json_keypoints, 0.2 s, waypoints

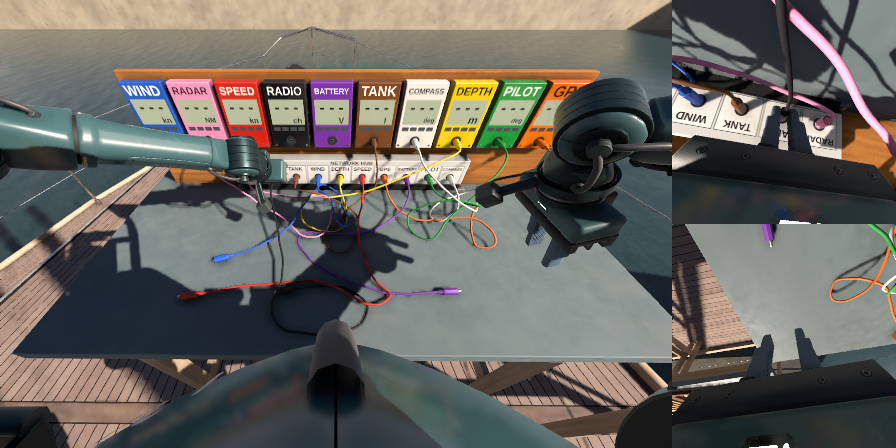R 343 -319 144, 2 -34 -94, 100 5 1, 31. L 643 168 58, 69 0 -72, 1 100 0, 12. Base. Head 0 46. Camera 109 0 440, 70 0 -72, 0 -100 0
{"right": {"points": [340.4, -278.0, 257.2, 317.9, -320.5, 144.3, 368.6, -317.7, 144.6]}, "left": {"points": [560.2, 168.9, 144.7, 643.6, 184.2, 58.4, 643.3, 152.6, 58.3]}, "base": [0.0, 0.0, 0.000], "head": [0.000, 0.801]}

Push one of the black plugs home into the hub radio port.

{"right": {"points": [341.0, -278.9, 257.3, 318.1, -320.5, 144.1, 369.6, -317.6, 144.4]}, "left": {"points": [560.0, 169.6, 145.2, 644.7, 194.8, 60.0, 644.3, 143.4, 59.9]}, "base": [0.0, 0.1, 0.000]}
